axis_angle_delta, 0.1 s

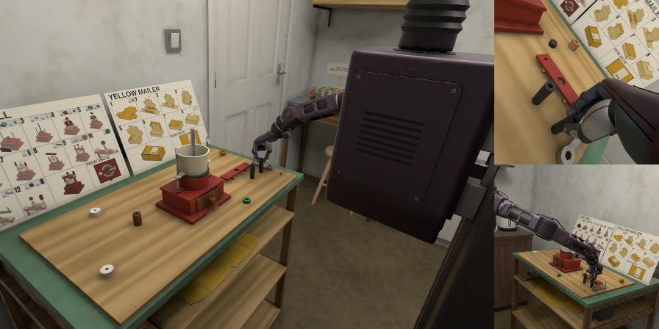R 556 -371 68, 0 0 -100, 90 43 0, 9, tips 13 28 104, 20 48 106, 5 49 105, -8 33 52, -17 33 47. Base. Camera -35 441 523, 57 -70 -43, -76 -65 5

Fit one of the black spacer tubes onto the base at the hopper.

position: 0.0 0.0 1.2; gripper: 0.0; thumb: 0.1 1.2 -0.3; index: -0.1 -0.6 -0.2; middle: 0.0 -0.6 -0.3; ring: 0.0 0.0 -0.1; little: 0.0 0.0 -0.2
base: 0.0 0.0 0.0
